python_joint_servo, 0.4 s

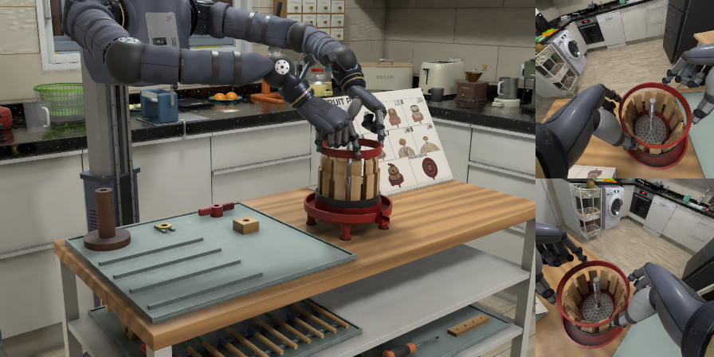R joints 73 32 -81 76 58 -47 63, 696 -99 201, 3 40 -92, 100 -6 0, 55, tips 11 -1 125, 12 94 126, 7 45 63, -10 43 56, -22 42 51. L joints 79 21 -91 68 66 -41 60, 702 17 202, -2 -40 -92, -100 6 0, 57, tips 11 2 125, 12 -96 126, 6 -45 63, -10 -43 56, -22 -42 51. Torso joints 880. Base. Camera 1230 -1312 499, -49 83 -27, 86 51 0
right.servo_j([1.273, 0.557, -1.412, 1.332, 1.009, -0.816, 1.097])
right.gripper.move(0.055)
right.move_thumb(0.011, -0.001, 0.125)
right.move_index(0.012, 0.094, 0.126)
right.move_middle(0.007, 0.045, 0.063)
right.move_ring(-0.010, 0.043, 0.056)
right.move_little(-0.022, 0.042, 0.051)
left.servo_j([1.381, 0.369, -1.584, 1.180, 1.151, -0.717, 1.050])
left.gripper.move(0.057)
left.move_thumb(0.011, 0.002, 0.125)
left.move_index(0.012, -0.096, 0.126)
left.move_middle(0.006, -0.045, 0.063)
left.move_ring(-0.010, -0.043, 0.056)
left.move_little(-0.022, -0.042, 0.051)
torso.move(0.880)
base.move(0.000, 0.000, 0.000)

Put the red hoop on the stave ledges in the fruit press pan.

right.servo_j([1.264, 0.548, -1.412, 1.334, 0.997, -0.810, 1.115])
right.gripper.move(0.040)
right.move_thumb(0.023, 0.014, 0.127)
right.move_index(0.014, 0.081, 0.128)
right.move_middle(0.007, 0.044, 0.063)
right.move_ring(-0.011, 0.043, 0.056)
left.servo_j([1.371, 0.360, -1.584, 1.181, 1.138, -0.707, 1.068])
left.gripper.move(0.042)
left.move_thumb(0.023, -0.014, 0.127)
left.move_index(0.015, -0.080, 0.128)
left.move_ring(-0.011, -0.043, 0.056)
